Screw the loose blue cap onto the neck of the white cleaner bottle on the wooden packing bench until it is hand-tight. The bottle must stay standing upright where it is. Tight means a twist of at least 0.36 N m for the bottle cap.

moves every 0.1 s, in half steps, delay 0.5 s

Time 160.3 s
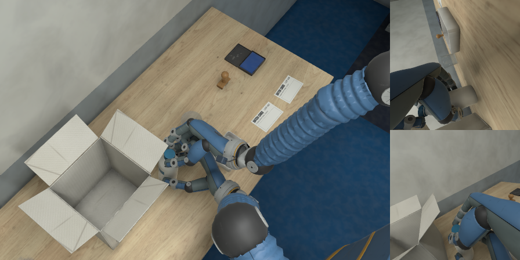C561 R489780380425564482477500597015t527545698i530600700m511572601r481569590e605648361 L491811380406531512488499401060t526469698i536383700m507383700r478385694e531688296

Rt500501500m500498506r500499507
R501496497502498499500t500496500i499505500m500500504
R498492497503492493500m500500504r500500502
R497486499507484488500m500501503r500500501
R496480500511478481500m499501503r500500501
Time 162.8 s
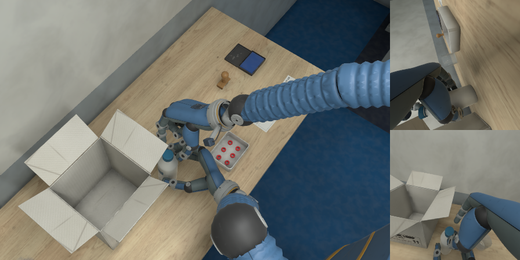C561 R492772383475593475429500571030t527536698i527615700m511570619r482564606e612638352 L490811380406531511488500401060t526469698i536383700m507383700r478385694e531688296

hold
hold
Rt500494501i501507502m500501506
Rt499479503i503522503m499503530
Rt500466502i508538501m497535565
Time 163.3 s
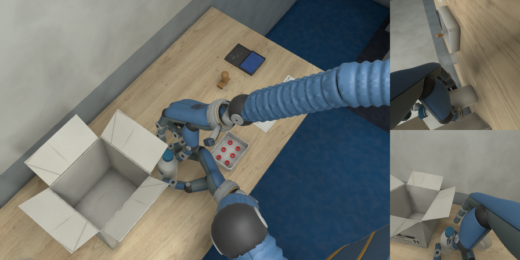C561 R492772383475593474429500570030t527536698i527615700m511570619r482564606e612638353 L490811380406531511488500401060t526469698i536383700m507383700r478385694e531688296

Rt500456498i509540498m495583571
Rt501467496i509526497m501582546
Rt500480496i507513498m504555514
Ri505506498m504527500
hold
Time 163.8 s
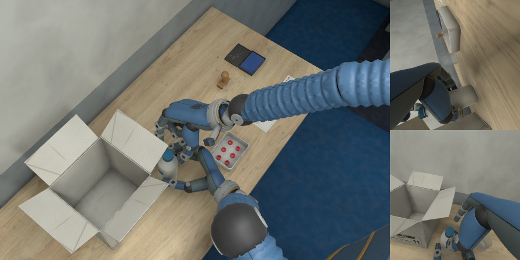C561 R492772383475593474429500570063t526516701i530637703m509574654r482564606e612638353 L490811380406531511488500401060t526469698i536383700m507383700r478385694e531688296

Ri501503499
R500498496t500507502i500496500m500489500
R497500492502498499500t500511502i500492500m500488500
R494506487503496498500i500492499m500488500
R490512485505494497500t500512500m500488500
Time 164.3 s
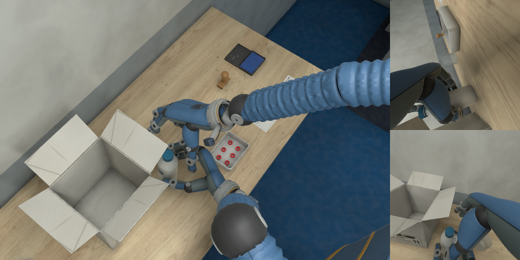C561 R492772383475593474429500570154t526482696i541662700m511665700r482564606e612638353 L490811380406531511488500401060t526469698i536383700m507383700r478385694e531688296

R490518485505492497500t500510500i501494499m500488500
R490522485505492497500t500510500i501490500m500495500
R491522487505492497500t500503500i500495500m500496500
R494518490505494497500t500503500i500496500
R496514490505494497500t500503500i500498500
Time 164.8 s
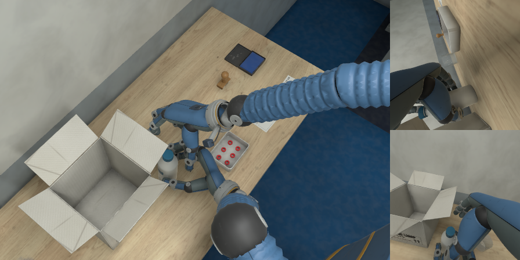C561 R491773382476594475427500569132t527495698i541653700m511652700r482564606e611639352 L490811380406531511488500401060t526469698i536383700m507383700r478385694e531688296

R500510493
Rt499500500i499500500m500499500
R501500497t500505500i500498500m500497500r500500497
R501498497t500499500i500500499m500499500r500500501
Rt500505500i500497500m500497500r500500498
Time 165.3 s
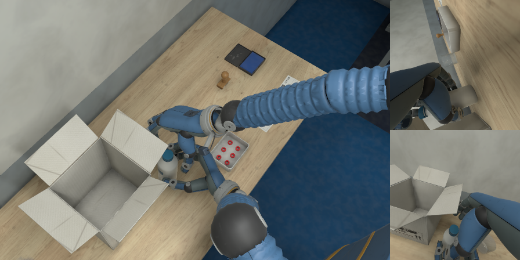C561 R489778380481595477424500565113t527505698i542644700m511643700r482564606e607642351 L490811380406531511488500401060t526469698i536383700m507383700r478385694e531688296

Ri500495500m500494500r500500502
Rt500510500i500487501m500488500
Rt500510500i500488500m500488500
Rt500509500i500489500m500488500
Rt500509500i500495500m500495500
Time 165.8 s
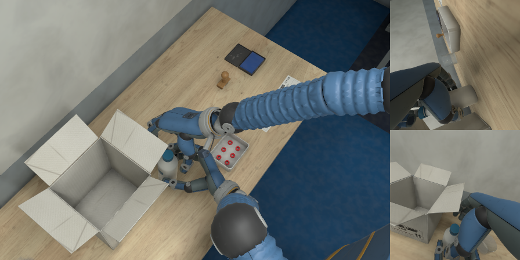C561 R489779380481596478423500564108t526507698i542642699m511641700r482564606e606642351 L490811380406531511488500401060t526469698i536383700m507383700r478385694e531688296

Rt500508500i500495500m501496500
Rt500501499m500497499r500500499
Rt500510498i500492499m500492498r500501496
Rt500499500i500499500m500499500r500500499
Rt500509500i500496500m500497500r500500499
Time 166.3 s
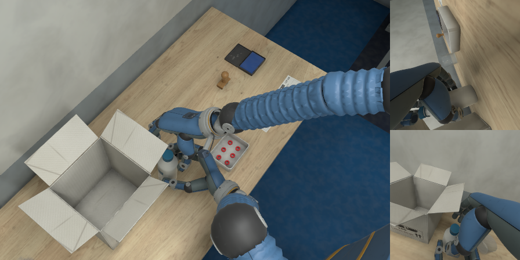C561 R489779380481596478423500564079t527520698i542627700m511625700r482564607e606642351 L490811380406531511488500401060t526469698i536383700m507383700r478385694e531688296

Rt500498501i500502500m500504501r500499502
Rt500502500i500497500m500497500r500500502
Rt500508500i500489500m500489500
Rt500512500
Rt500511500i500488500m500489500
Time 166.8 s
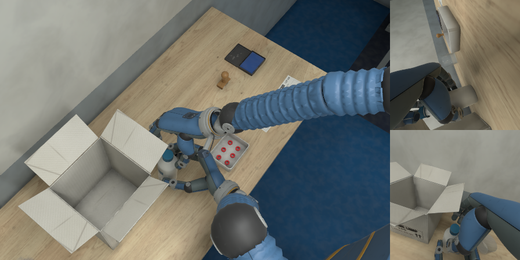C561 R489779380481596478423500564068t526527698i542622700m511621699r482565605e606642351 L490811380406531511488500401060t526469698i536383700m507383700r478385694e531688296

Rt500508500i500495500m500496500
Rt500503500i500496500m500497500
Rt500503500
Rt500502499i500497499m500498499r500500499
Rt500502500i500498500m500498500r500499500
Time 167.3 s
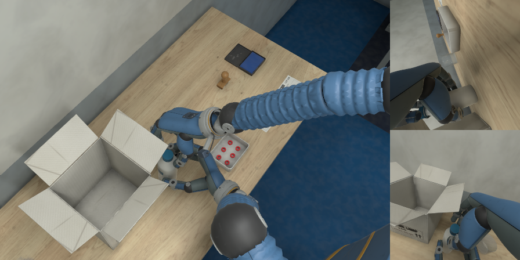C561 R489779380481596478423500564044t527539698i541609700m511609699r482565607e606642351 L490811380406531511488500401060t526469698i536383700m507383700r478385694e531688296

Rt500504500i500496500m500496500r500499500
Rm500497501r500500501
Rt499504500i500496500m500496500r500501500
Rt499500500i500496500m500496500
Ri500495500m501500500
Rt500505498i500499499m500498499r500500499
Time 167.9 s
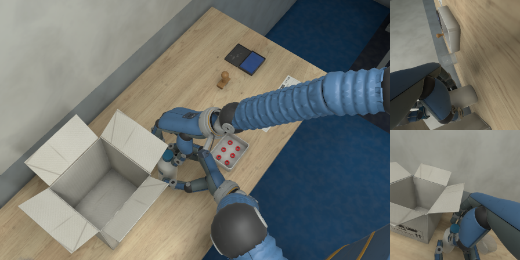C561 R489779380481596478423500564033t527545698i541604700m511604699r482564607e606642351 L490811380406531511488500401060t526469698i536383700m507383700r478385694e531688296

Rt501516496i499496498m500495498r500500496
Rt502524493i499492497m499491496r500500495
Rt502522494m499490496r500500495
Ri499490497r500500495
Ri498490497r500500495
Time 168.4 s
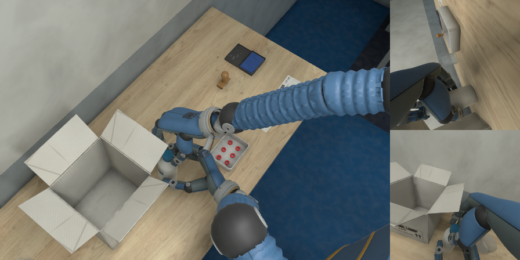C561 R489779380481596478423500564028t526546698i542599700m511602699r482565606e606642351 L490811380406531511488500401060t526469698i536383700m507383700r478385694e531688296

Rt502521494m500490496r500501496
Rr500501496
Rt502522494m500489496r500501496
Ri498489497r500501496
Rt502523493r500501496
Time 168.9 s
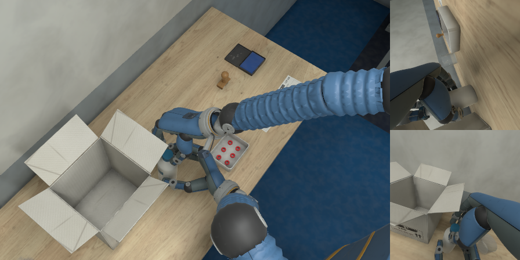C561 R489779380481596478423500564025t527550697i542599699m511601699r482565598e606642351 L490811380406531511488500401060t526469698i536383700m507383700r478385694e531688296

hold
Rr500502498
hold
hold
R503496498
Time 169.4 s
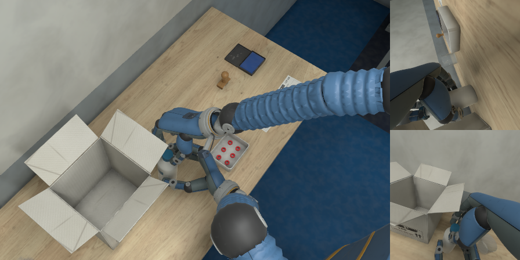C561 R489779380481596478423500564025t527550697i541599699m511601699r482567592e606642351 L490811380406531511488500401060t526469698i536383700m507383700r478385694e531688296

hold
hold
hold
R502496499
hold
hold
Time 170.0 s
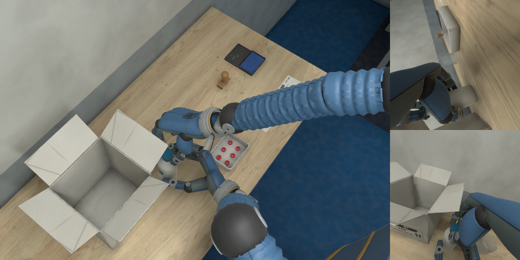C561 R489779380481596478423500564025t527550697i541599699m511601699r482569590e606642351 L490811380406531511488500401060t526469698i536383700m507383700r478385694e531688296

hold
hold
Re493512519
hold
hold
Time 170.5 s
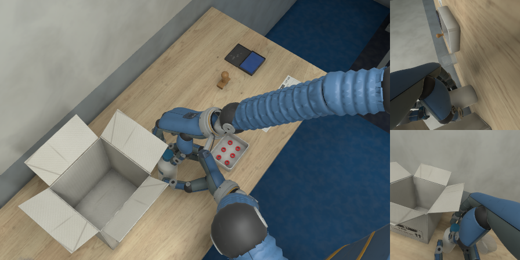C561 R489779380481596478423500564025t527550697i541599699m511601699r482569590e606642351 L490811380406531511488500401060t526469698i536383700m507383700r478385694e531688296

hold
hold
Re493512523
hold
hold
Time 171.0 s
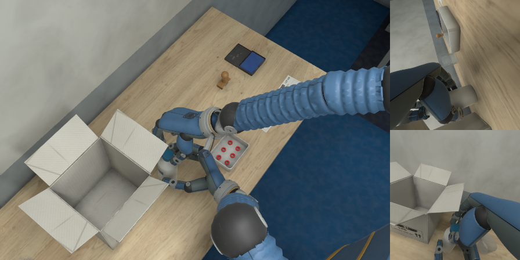C561 R489779380481596478423500564025t527550697i541599699m511601699r482569590e606642351 L490811380406531511488499401060t526469698i536383700m507383700r478385694e531688296

hold
hold
Re498514530
hold
hold
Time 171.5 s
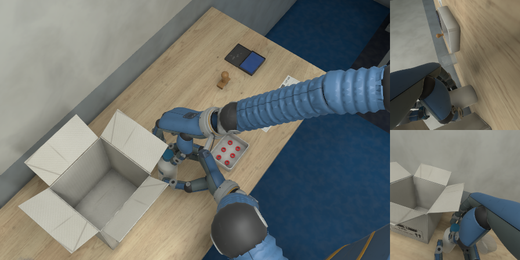C561 R489779380481596478423500564025t527550697i541599699m511601699r482569590e607642352 L490811380406531511488499401060t526469698i536383700m507383700r478385694e531688296

hold
Re500514540
hold
hold
Re504516554
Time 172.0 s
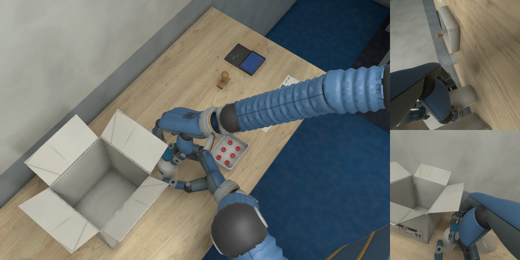C561 R489779380481596478423500564025t527550697i541599699m511601699r482569590e607642353 L490811380406531511488499401060t526469698i536383700m507383700r478385694e531688296

hold
Re512520575 Lm499507498r502504499
R502496496
Re521528600
Re523534611
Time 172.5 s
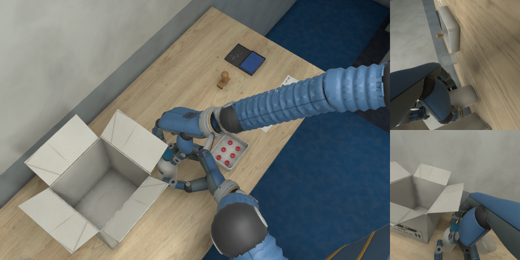C561 R489779380481596478423500564025t527550697i541599699m511601699r482569590e607642354 L490811380406531511488499401060t526469698i536383700m507383700r478385694e531688296

Re529542626
R503496498498502501500e524544608
R505496497498508501500e509532563
R504496495498518501500
R505496492498528501500
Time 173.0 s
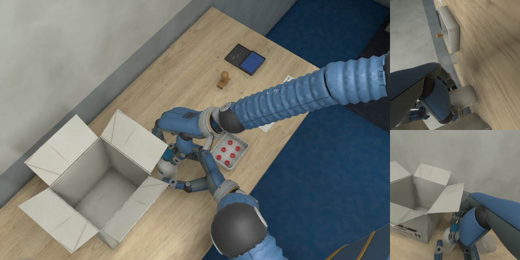C561 R489779380482596478423500564025t527550697i541599699m511601699r482569590e611643364 L490811380406531511488499401060t526469698i536383700m506383700r479385694e531688296

R504496491500534500500
R504496491500540500500
R505496492502542499500t506522494m499487495
R505496492502542499500
R505496492502542499500t510522494m499485494e465516468 Lt505473495r500503499
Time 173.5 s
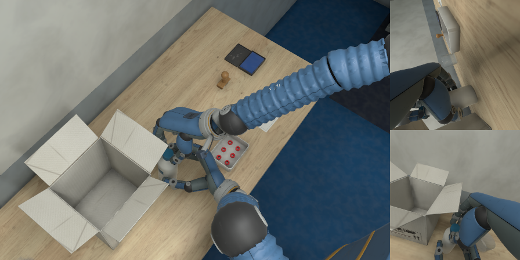C561 R489779380479596479429500571025t525550697i541599699m511602699r482569590e614646373 L490811380406531511488499401060t526469698i536383700m506383700r479384694e531688296

R503498493499542498500e466522484
R504498495499542498500t513522494e466526488
R502498496499536498500
R502498496502530499500t515522494
hold
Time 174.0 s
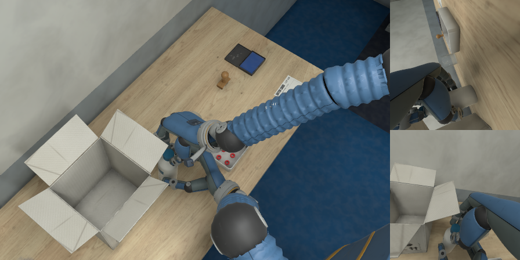C561 R489779379474596486452500588024t520550697i541597699m511604700r482569590e609644361 L490811380406531512487499401060t526469698i536383700m506383699r479385694e531688296

R502496496
hold
hold
R503496498498508501500t512522494i499494498m498483493
R502496496498512501500
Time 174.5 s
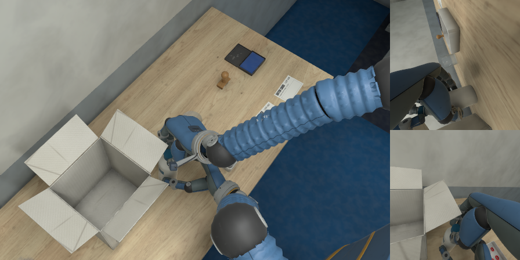C561 R489779379472596493474500596023t523550697i541595699m511604700r482569590e604646356 L491811380406531513487499401060t526469698i536383700m506383699r479385693e531688296

R502496496498516501500
R502496496500518500500
hold
hold
Rt504520494
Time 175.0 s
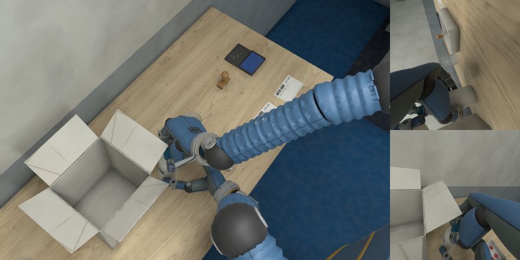C561 R489779379472596493476500597023t524551697i542595699m510604700r482569590e604646355 L491811380406531513487499401060t526470698i536383700m506383699r479385693e531688296

hold
Lt506473494m501507498r499502500
hold
Rt502510497i499499499m500491497 Lt503486498i500507499m500504499r500501500
Rt501500500i500501500m500499500 Lt500500501i500501500m499500500r501500500
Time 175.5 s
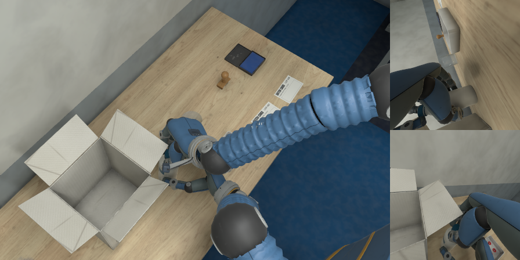C561 R489779379471596496483499599020t530552697i541593698m510603700r482569590e602647352 L491811380406531512487500401060t526469698i536383700m506383699r479385693e531688296

Rt500499500i500502500m500501500 Lt500502500i500499500m500499500r501499500
Rt500498500i500503500m500503500 Lt500502500i500497500m500497500r500497500
Rt500497500i500504500m500504500 Lt500503500i500496500m500496500r500496500
Rt499492500i500512501m500508500r500498504 Lt500507500i500492500m500492500r500491500
Rt498487500i500516501m500510499r500497509 Lt501510500i500488500m500489500r500487500
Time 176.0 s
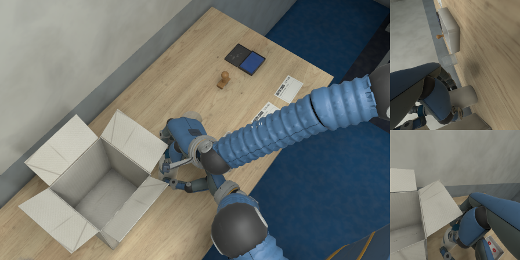C561 R489779379471596496483499599022t530551697i541594698m510604700r482569590e602647353 L491811380406531512487500401062t526470698i536383700m506383699r479384694e531688296

Ri500514501m501505499r500496510 Li500491500m501491500r499489500
Rt498494501i500508501m501501500r500499509 Lt501504500
Rr500499507 Li501500500
Rt499499500r500500505
Rr500500503 Lt500499500
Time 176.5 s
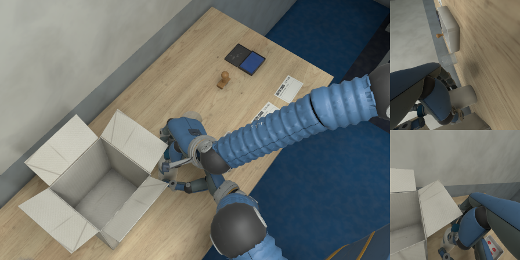C561 R489779379471596495484500599041t529543697i541606699m510613700r482567594e602647353 L490811380406531511488500401078t525478698i536373700m506374699r479375694e531688296

R503490498t499496500i500504500m500504500r500500502 L506492498t500506500i500493500m500493500r500493500
R509476499e504502521 L512484497
R520456501 L526474495r500494500
R535438503 L536462493
R549428506t500499500 L546454494
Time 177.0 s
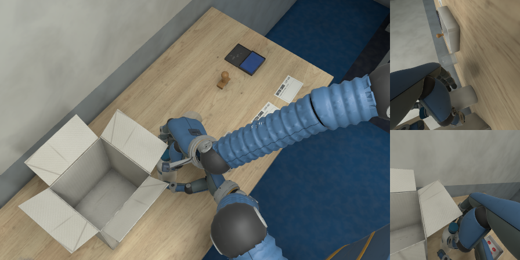C561 R489779379471596495484500599052t527536698i541614700m511614700r482565605e602647353 L490811380406531511488500401087t526482698i537369700m507369699r478369694e531688296

R559426507e557462523 L548450493
R568432509e562462527 L548450493
R573444510e563464528 L548452493
R570456510 L542456495
R559470507 L533462496
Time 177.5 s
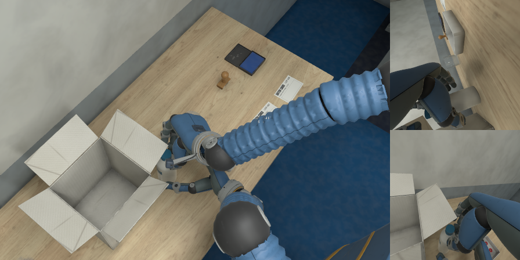C561 R494771380471596496484499599059t526533698i541618700m511618700r482564607e609641354 L495806379406531512488500401099t526487698i537362700m507362699r478362694e533684296

R541482505 L521474496
hold
hold
R501498497
hold
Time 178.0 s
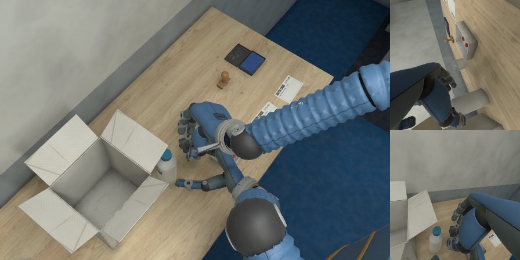C561 R508760382470595496484499599060t526532698i541618700m511618700r482564607e623631356 L504797378406531512488500401099t526488698i537362700m507362699r478362694e538676295

hold
hold
L502496496
L502496496
R501498494
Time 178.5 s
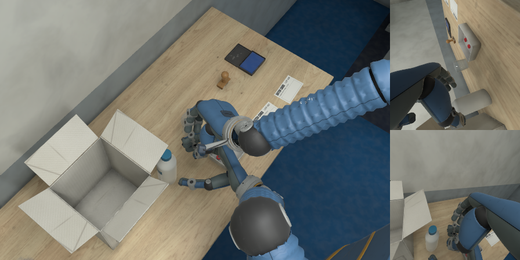C561 R510759383471596495484500599060t526532698i541618700m511618700r482564607e625630356 L505795378406531511488500401099t526488698i537362700m507362699r478362694e539675295

hold
L502498496
hold
hold
hold
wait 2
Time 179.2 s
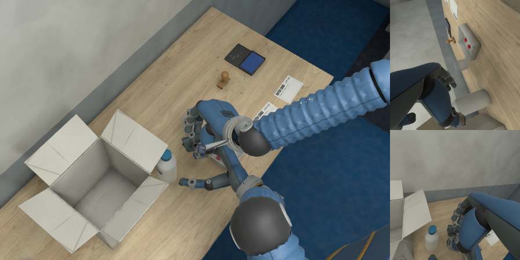C561 R510759383471596495484500599060t526532698i541618700m511618700r482564607e625630356 L506795378406531511488500401099t526488698i537362700m507362699r478362694e539674295

hold
hold
hold
hold
hold
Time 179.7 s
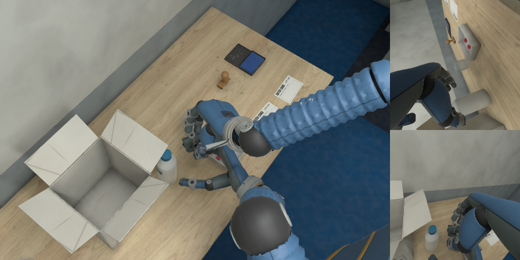C561 R510759383471596495484500599060t526532698i541618700m511618700r482564607e625630356 L506795378406531511488500401099t526488698i537362700m507362699r478362694e539675295

hold
hold
hold
hold
hold
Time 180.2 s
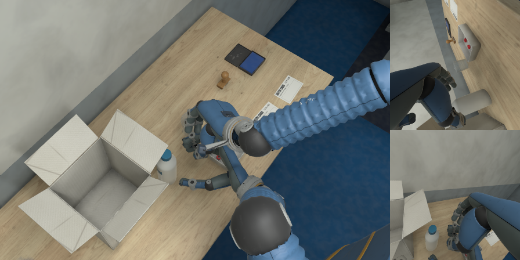C561 R510759383471596495484500599060t526532698i541618700m511618700r482564607e625630356 L506795378406531511488500401099t526488698i537362700m507362699r478362694e539675295

done
